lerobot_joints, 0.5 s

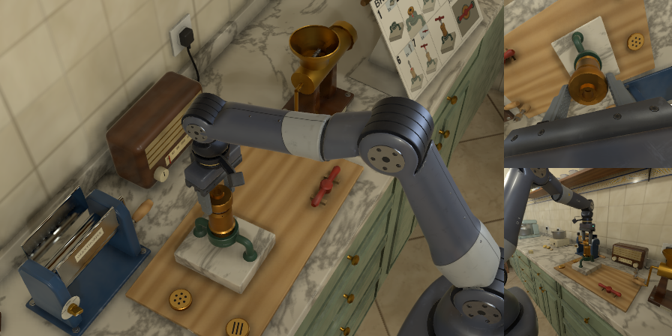R joints -10 38 61 0 81 -165, 580 94 214, -1 0 -100, 9 100 0, 58. Torso joints 541. Base. Camera 15 715 1296, 39 -51 -77, -83 -56 -5
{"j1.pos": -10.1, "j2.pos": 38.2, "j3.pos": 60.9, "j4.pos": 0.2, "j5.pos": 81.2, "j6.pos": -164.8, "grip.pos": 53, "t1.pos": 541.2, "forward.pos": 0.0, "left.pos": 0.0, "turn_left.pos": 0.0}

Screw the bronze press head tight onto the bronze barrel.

{"j1.pos": -10.0, "j2.pos": 38.4, "j3.pos": 61.2, "j4.pos": 0.2, "j5.pos": 80.7, "j6.pos": -165.7, "grip.pos": 44, "t1.pos": 541.3, "forward.pos": 0.1, "left.pos": 0.0, "turn_left.pos": 0.0}
